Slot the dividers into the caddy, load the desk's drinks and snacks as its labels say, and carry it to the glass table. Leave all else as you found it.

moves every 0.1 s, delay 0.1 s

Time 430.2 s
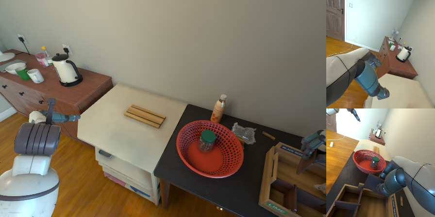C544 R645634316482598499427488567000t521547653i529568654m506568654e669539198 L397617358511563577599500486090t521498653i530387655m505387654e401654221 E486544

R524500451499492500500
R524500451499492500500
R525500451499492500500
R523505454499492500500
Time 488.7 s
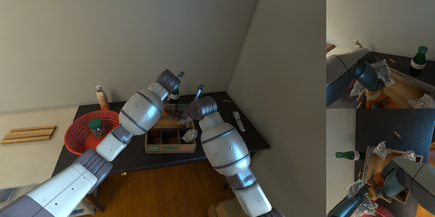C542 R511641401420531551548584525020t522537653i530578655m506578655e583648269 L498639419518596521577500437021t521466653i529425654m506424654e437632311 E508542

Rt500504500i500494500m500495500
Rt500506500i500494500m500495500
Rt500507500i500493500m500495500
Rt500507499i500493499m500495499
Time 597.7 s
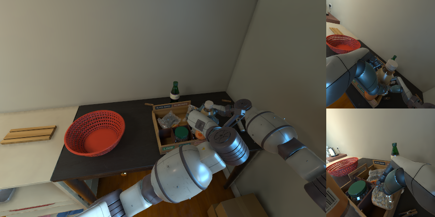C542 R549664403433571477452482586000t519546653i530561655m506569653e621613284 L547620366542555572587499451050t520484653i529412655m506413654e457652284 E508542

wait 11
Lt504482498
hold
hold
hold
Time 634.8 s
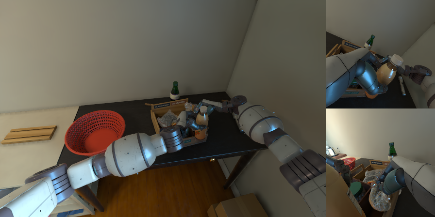C542 R549667415434571476451483585000t522548653i531564655m506565652e609610298 L549646384584547529534498406048t521482653i530413655m506415655e408634300 E508542

hold
hold
hold
hold
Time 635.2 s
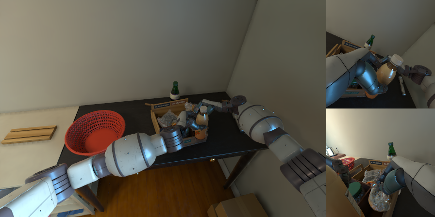C542 R549667415434571476451483586000t522548653i531564655m506565652e609610298 L549646384584547529534498406048t521482653i530413655m506415655e408634300 E508542

hold
hold
hold
hold
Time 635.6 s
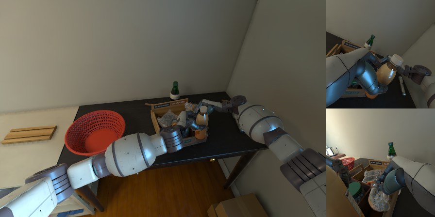C542 R549667415434571476451483586000t522548653i531564655m506565652e609610298 L549646384584547529534498406048t521482653i530413655m506415655e408634300 E508542

hold
hold
hold
hold
hold
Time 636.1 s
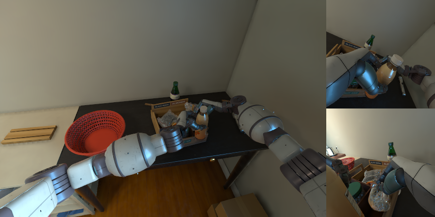C542 R549667415434571476451483585000t522548653i531564655m506565652e609610298 L549646384584547529534498406048t521482653i530413655m506415655e408634300 E508542

hold
hold
hold
Rt502530487
Ri498476489
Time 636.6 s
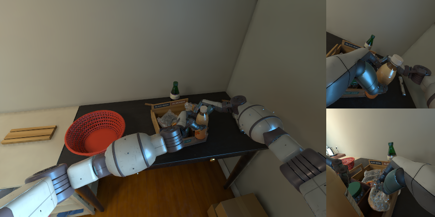C542 R549667415434571476451483585000t523548653i529566656m506564651e609610298 L549646383584547529534498406048t521482653i530413655m506415655e408634300 E508542

hold
hold
hold
hold
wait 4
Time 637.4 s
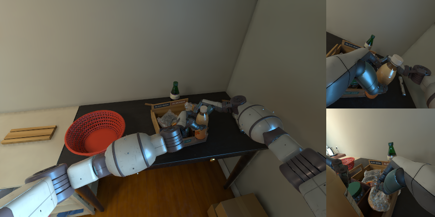C542 R549667415434571476451483585000t524548653i528566656m506564651e609610298 L549646383584547529534498406048t521482653i530413655m506415655e408634300 E508542

Ri500474489
hold
hold
hold
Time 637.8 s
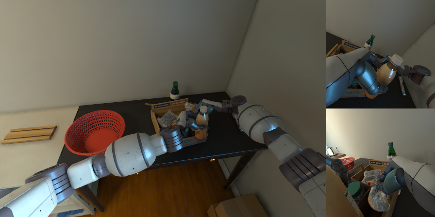C542 R549667415434571476451483585000t525548653i529566656m506564651e608610298 L549646383584547529534498406048t521482653i530413655m506415655e408634300 E508542

L503499501500500503500
L506495502501500505500
L506494506500500505500
L503494510
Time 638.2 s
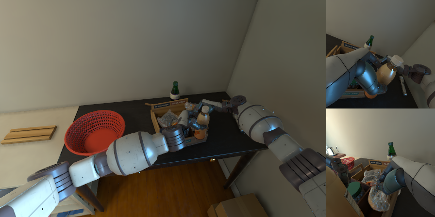C542 R549667415434571476451483585000t525548653i529566656m506564651e608610298 L551645384581551529534500406048t519482653i530413655m506414655e410633302 E508542

L500496513498500500500
L497498513497500499500
L497499513
L497500512498500500500t505471495m501508497
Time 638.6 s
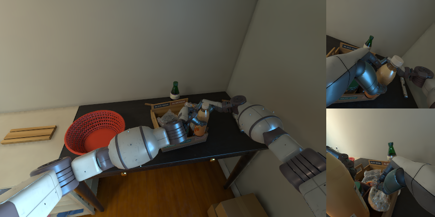C542 R549667415434571476451483585000t525549653i530567656m506564651e609610298 L550644390581551528534497406048t518482653i530413655m506414655e411631305 E508542

L497501510e499494506
L497500508e498495505
L498501507e499497503
L498501507501500500500e499498502
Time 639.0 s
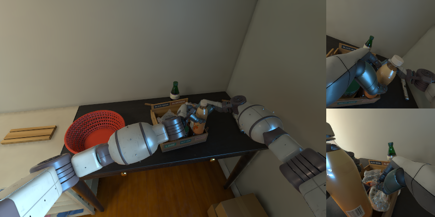C542 R549667415434571476451483585000t526549653i530567656m506564651e608610298 L550644393581552527534496406048t520482653i530413655m506415654e410629306 E508542

L497500507e499498502
L497501507
L497500507
L498500507
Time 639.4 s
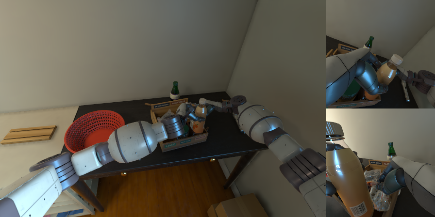C542 R549667415434571476451483585000t526549653i530567656m506564651e609610298 L549644395581551527534496406048t522483653i529413655m506416654e410628307 E508542

L498500505
hold
hold
Lt499470494m500506498
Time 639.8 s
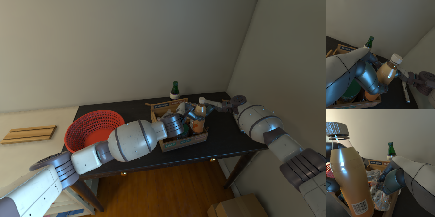C542 R549667415434571476451482585000t526549653i530567656m506564651e608610298 L549644396581551527534496406048t523483653i529413655m506416654e410628307 E508542

hold
hold
hold
hold
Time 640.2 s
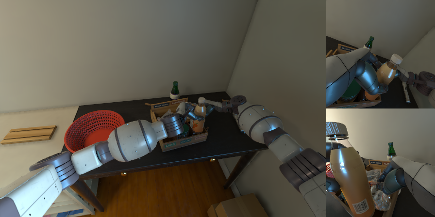C542 R549667415434571476451482585000t526550653i530568656m506564651e608610298 L548644396581552527534496406048t522482653i529413655m506416654e410628307 E508542

hold
hold
hold
Lt499470494
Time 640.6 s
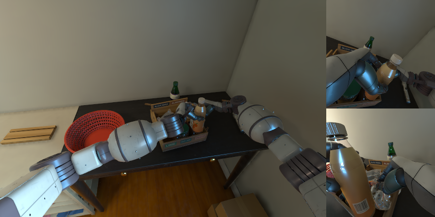C542 R549667415434571476451482585000t526550653i530568656m506564651e608610298 L548645396581551527534496406048t522482653i529413655m506416654e410628307 E508542

hold
hold
hold
hold
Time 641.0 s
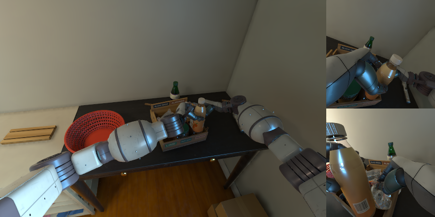C542 R549667415434571476451482585000t525551653i530568656m506564651e608610298 L548645396581551527534496406048t521482653i529413655m506415654e410628307 E508542

hold
hold
hold
hold
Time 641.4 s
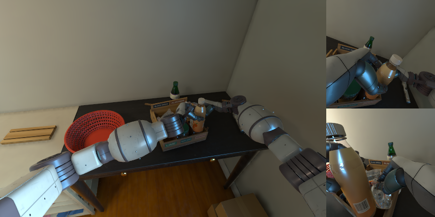C542 R549667415434571476451482585000t525551653i530568656m506564651e608610297 L548645396581551527534496406048t520482653i529413655m506415654e410628307 E508542

hold
hold
hold
hold
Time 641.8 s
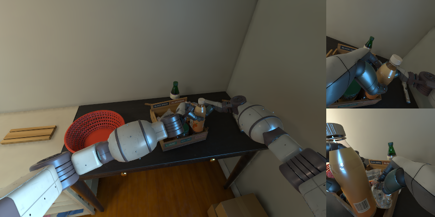C542 R549667415434571476451482585000t525551653i530568656m506565651e608610297 L548645396581551527534496406048t520482653i529413655m506415654e410628307 E508542

hold
hold
hold
hold
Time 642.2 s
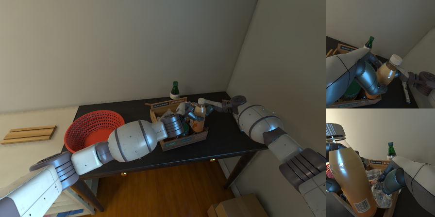C542 R549667415434571476451482585000t525551653i530568657m506565651e608610297 L548645396581551527534496406048t519482653i529413655m506415654e410628307 E508542

hold
hold
hold
hold
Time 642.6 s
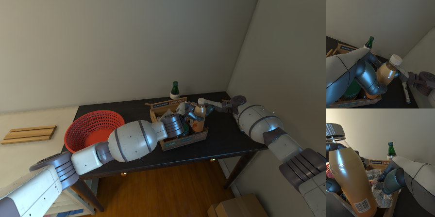C542 R549667415434571476451482585000t525551653i530568657m506565651e608610297 L548645396581551527534496406048t519482653i529413655m506415654e410628307 E508542

hold
Lt503471494
hold
hold
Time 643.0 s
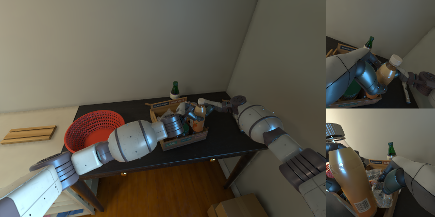C542 R549667415434571476451482585000t525551653i530568657m506565651e608610297 L548645396581551527534496406048t519482653i529413655m506415654e410628307 E508542

hold
hold
hold
hold
hold
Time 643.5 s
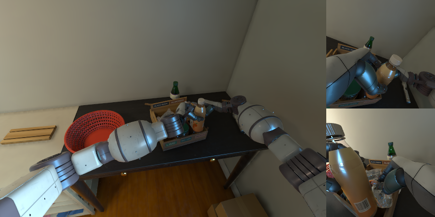C542 R549667415434571476451482585000t525551653i530568657m506565651e608610297 L548645396581551528534497406047t519482653i529413655m506415654e410628307 E508542

hold
hold
Lt504471495
hold
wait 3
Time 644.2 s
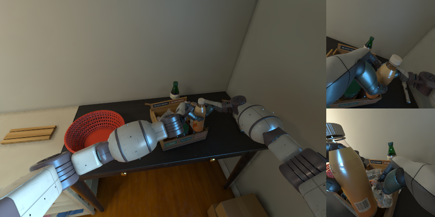C542 R549667415434571476451482585000t525551653i530568657m506565651e608610297 L548645396581551528534497406048t520482653i529413655m506415654e410628307 E508542

hold
hold
hold
hold
hold
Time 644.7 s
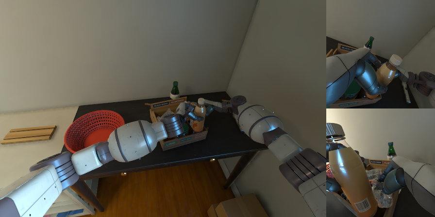C542 R549667415434571476451482585000t525551653i530568657m506565651e608610297 L548645396581551528534497406048t520482653i529413655m506415654e410628307 E508542

hold
hold
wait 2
Lt505471494
hold
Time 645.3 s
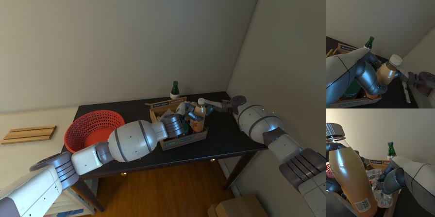C542 R549667415434571476451482585000t525551653i530568657m506565651e608610297 L548645396581551528534497406048t520482653i529413655m506415654e410628307 E508542

hold
hold
hold
hold
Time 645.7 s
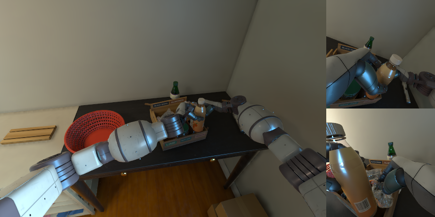C542 R549667415434571476451482585000t525551653i530568656m506565651e608610297 L548645396581551528534497406047t520482653i529412655m506415654e410628307 E508542

hold
hold
hold
hold
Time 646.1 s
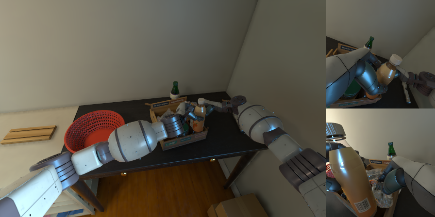C542 R549667415434571476451482585000t525551653i530568656m506565651e608610297 L548645396581551528534497406047t521482653i529412655m506415654e410628307 E508542

hold
hold
hold
hold
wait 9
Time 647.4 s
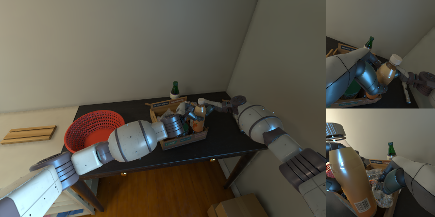C542 R549668415434571476451482585000t525550653i530568656m506565651e608610297 L548645396581551528534497406047t521482653i529412655m506415654e410628307 E508542

Rt499524490i499475490m500499499
Rt498519493i499478492m500501500
Rt498517494i500479493m500501501
Rt499520492i500477491
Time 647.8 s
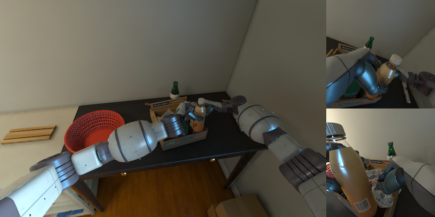C542 R549667415434571476451482585000t525550653i530568656m506566652e608610297 L548645396581551528534497406047t521482653i529412655m506415654e410628307 E508542

Rt499523491i498476491m500498500
Rt500526489i496476490m500497498
Rt501528488i494476490m500496498
Ri495475489
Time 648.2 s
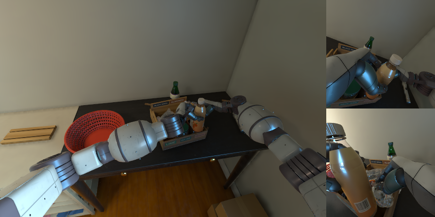C542 R549667415434571476451482585000t521550653i529567656m506567652e608610297 L548645396581551528534497406047t521482653i529412655m506415654e410628307 E508542

hold
hold
hold
hold
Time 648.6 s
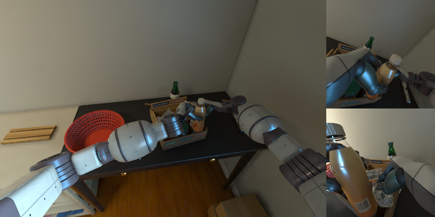C542 R549667415434571476451482585000t521551653i529567656m506567652e608610297 L548645396581551528534497406047t521482653i529412655m506415654e410628307 E508542

hold
hold
hold
hold
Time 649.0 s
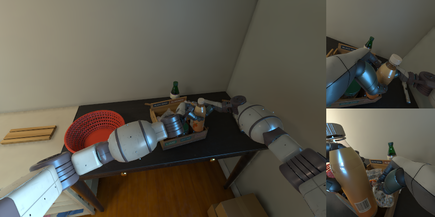C542 R549667415434571476451482585000t520550653i529567656m506567653e608610297 L548645396581551528534497406047t521482653i529412655m506415654e410628307 E508542

hold
hold
Lt504471495i500521494m500506499
hold
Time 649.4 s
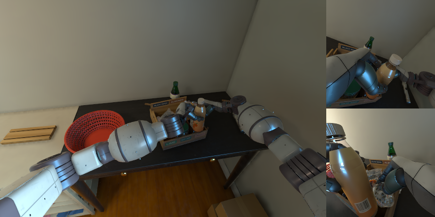C542 R549667415434571476451482585000t519550652i529566656m506568653e608610297 L548645396581551528534497406047t521482653i529412655m506415654e410628307 E508542

hold
hold
R501500500t505520492i500482493m501500499
R501498500t503488503i501514503m500524505
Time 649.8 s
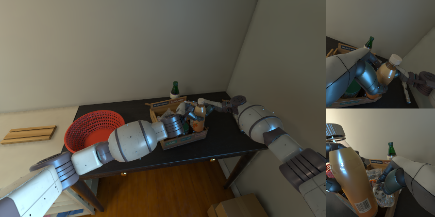C542 R549667415434571476451482585000t519550653i530566656m506569653e609610297 L548645396581551528534497406047t521482653i530413655m506415655e410628307 E508542

Rt503453503i500547502m500544504
Rt503440500i499563497m500556500
R499500500t501442494m500538497
R500501499t500455490m500519497
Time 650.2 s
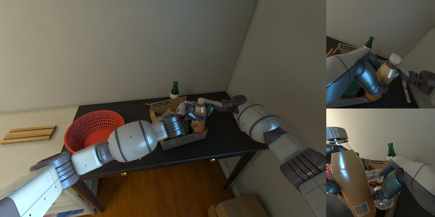C542 R549667415434571476451482585100t521503655i530620656m506625656e608610297 L549645396581551527534496406048t525483653i529412655m505417654e410628307 E508542

R504496499499500499500t501463487 L498498502t498469494m501503499
R508491500498501497500t503472488
R510487502498501497500t504487494
R510488502499501497500t501508504
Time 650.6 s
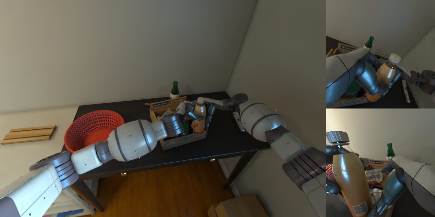C542 R552664416435572476451485586119t522465642i530625655m506630655e611607297 L548644396581552527534496406048t522482653i529412655m506416654e410628307 E508542

R511488502499501497500t499518509
R511487502499502497500t499518508
R511489500498502496500
R510492497498502496500
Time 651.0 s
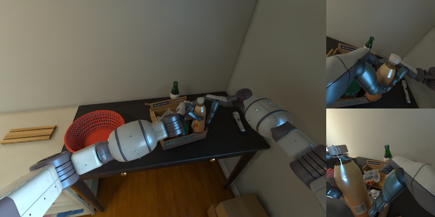C542 R557659416438575476452489587119t522484651i530626655m506630655e615604297 L548645396581552527534496406048t521482653i530412655m506416655e410628307 E508542

R510495494498501495500
R508497492498501495500
R508500490498502495500
R507501489498502495500
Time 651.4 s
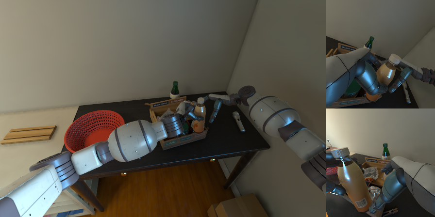C542 R561658414443578475454494588119t522486652i530626655m506630655e621602293 L548645396581552527534496406048t521482653i530412655m506415655e410628307 E508542

R508501489497502495500
R506500490498502496500e514492493
R504500493499501497500
hold
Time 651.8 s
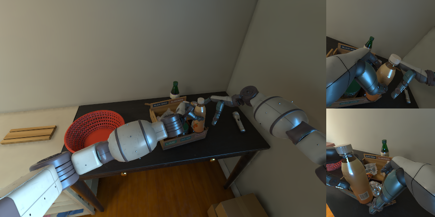C542 R563658410447581475456499590119t522486652i530626655m506630655e626600290 L548645396581552528534497406048t520482653i530412655m506415655e410628307 E508542

hold
hold
hold
hold
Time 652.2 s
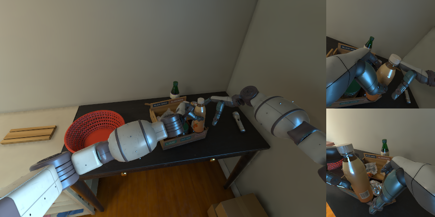C542 R563658410447581474456500590119t522486652i530626655m506630655e627600290 L548645396581552528534496406048t520482653i530412655m506415655e410628307 E508542

hold
R500500500
hold
hold
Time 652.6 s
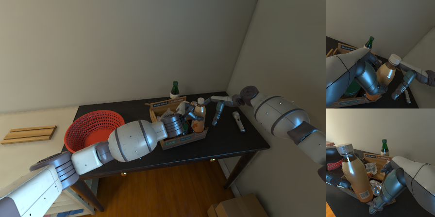C542 R563658410447581474456500590119t522486652i530626655m506630655e626600290 L548645396581552528534497406048t520482653i530412655m506415655e410628307 E508542

hold
hold
hold
hold
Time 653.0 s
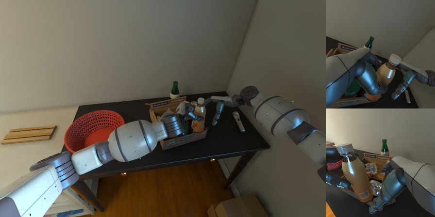C542 R563658410447581474456500590119t522486652i530626655m506630655e626600290 L548645396581552528534497406048t520482653i530412655m506415655e410628307 E508542

hold
hold
hold
hold
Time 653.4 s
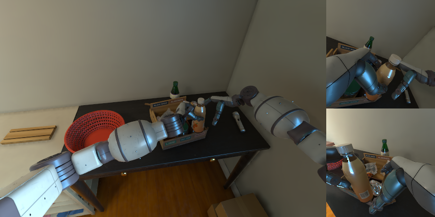C542 R563658410447581474456500590119t522486652i530626655m506630655e626600290 L548645396581552528534497406048t520482653i530412655m506415655e410628307 E508542

hold
hold
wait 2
Lt504471495m500506498
hold
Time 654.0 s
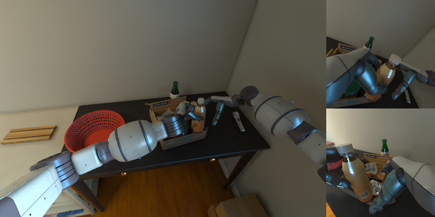C542 R563658410447581474456500590119t522486652i530626655m506630655e626600290 L548645396581552528534497406048t520482653i530412655m506415655e410628307 E508542

hold
hold
hold
hold
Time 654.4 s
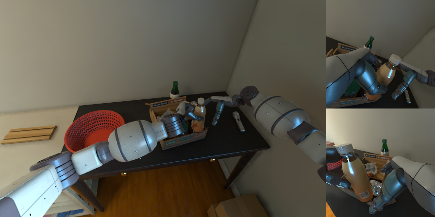C542 R564658410447581474456500590119t522486652i530626655m506630655e626600290 L548645396581552528534497406048t520482653i530412655m506415654e410628307 E508542

hold
hold
hold
hold
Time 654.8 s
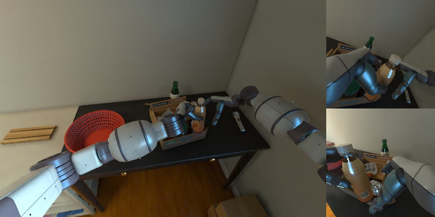C542 R564658410447581474456500590119t522486652i530626655m506630655e626600290 L548645396581552528534497406048t520482653i530412655m506415654e410628307 E508542

Lt505470495
hold
hold
hold
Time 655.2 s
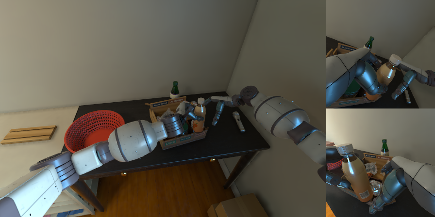C542 R563658410447581474456500590119t522486652i530626655m506630655e626600290 L548645396581552528534497406047t520482653i530412655m506415654e410628307 E508542

hold
hold
hold
hold
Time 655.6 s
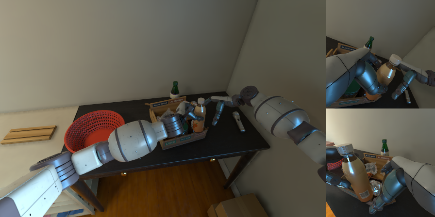C542 R563658410447581474456500590119t522486652i530626655m506630655e626600290 L548645396581552528534497406047t520482653i530412655m506415654e410628307 E508542

hold
hold
hold
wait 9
Lt506470494
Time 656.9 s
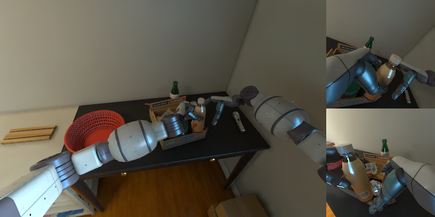C542 R563658410447581474456500590119t522486652i530626655m506630655e626600290 L548645396581552528534497406047t520482653i530412655m506415654e410628307 E508542

hold
hold
hold
hold
